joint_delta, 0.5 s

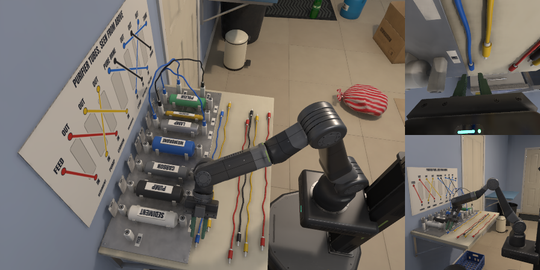R joints -21 39 69 48 62 92, 585 315 44, 1 70 -71, -100 1 0, 25. Torso joints 325. Base. Camera 512 620 999, 11 -60 -79, -99 -17 0

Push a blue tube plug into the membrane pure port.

R497503525512476481500 B500500500
